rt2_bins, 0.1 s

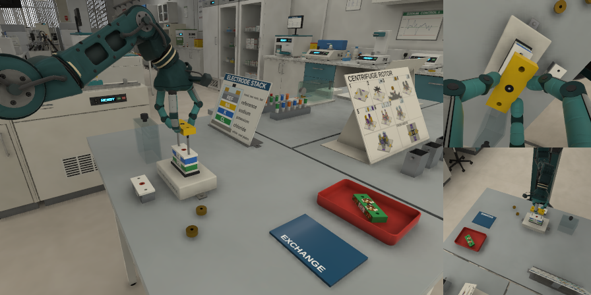R 527 184 170, 3 0 -100, -100 -7 -3, 36, tips 0 -34 152, 19 11 150, -20 11 150. Base. Camera 328 -419 385, 44 80 -41, 88 -48 0

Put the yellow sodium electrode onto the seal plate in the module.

0 128 128 124 129 127 128 218 128 128 128 128 128 128 128 128 128 128 128 128
